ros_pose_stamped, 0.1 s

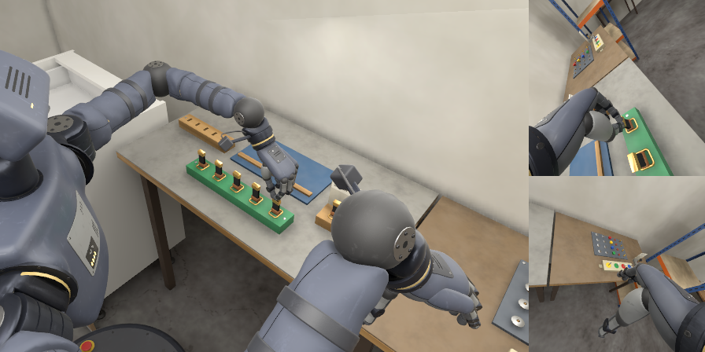R 576 -321 335, 0 0 -100, 100 0 0, 96, tips 15 -12 123, 21 106 124, 4 106 125, -13 107 122, -28 104 102. L 528 155 94, 1 -1 -100, -60 80 -1, 0, tips 15 -39 123, 17 -49 122, 7 -44 70, -10 -40 62, -21 -40 56. Base. Camera 312 -547 802, 19 73 -66, 97 -22 3
right_pose: {position: {x: 0.5756, y: -0.3206, z: 0.3347}, orientation: {x: 0.707, y: 0.707, z: 0.001, w: 0.001}}
right_gripper: {position: 0.0960}
right_thumb: {thumb_x: 0.0149, thumb_y: -0.0120, thumb_z: 0.1231}
right_index: {index_x: 0.0211, index_y: 0.1057, index_z: 0.1242}
right_middle: {middle_x: 0.0039, middle_y: 0.1063, middle_z: 0.1253}
right_ring: {ring_x: -0.0125, ring_y: 0.1067, ring_z: 0.1216}
right_little: {little_x: -0.0282, little_y: 0.1044, little_z: 0.1022}
left_pose: {position: {x: 0.5282, y: 0.1552, z: 0.0936}, orientation: {x: -0.318, y: 0.948, z: -0.005, w: 0.004}}
left_gripper: {position: 0.0000}
left_thumb: {thumb_x: 0.0148, thumb_y: -0.0388, thumb_z: 0.1231}
left_index: {index_x: 0.0173, index_y: -0.0491, index_z: 0.1224}
left_middle: {middle_x: 0.0065, middle_y: -0.0437, middle_z: 0.0700}
left_ring: {ring_x: -0.0096, ring_y: -0.0402, ring_z: 0.0621}
left_little: {little_x: -0.0208, little_y: -0.0396, little_z: 0.0562}
base: {forward: 0.0000, left: 0.0000, turn_left: 0.000}

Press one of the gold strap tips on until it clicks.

right_pose: {position: {x: 0.5792, y: -0.3206, z: 0.3331}, orientation: {x: 0.707, y: 0.707, z: 0.000, w: 0.000}}
left_pose: {position: {x: 0.5304, y: 0.1553, z: 0.0914}, orientation: {x: -0.317, y: 0.948, z: -0.002, w: -0.001}}
left_thumb: {thumb_x: 0.0161, thumb_y: -0.0529, thumb_z: 0.1186}
left_index: {index_x: 0.0183, index_y: -0.0431, index_z: 0.1194}
left_middle: {middle_x: 0.0065, middle_y: -0.0437, middle_z: 0.0670}
left_ring: {ring_x: -0.0096, ring_y: -0.0402, ring_z: 0.0591}
left_little: {little_x: -0.0208, little_y: -0.0396, little_z: 0.0542}
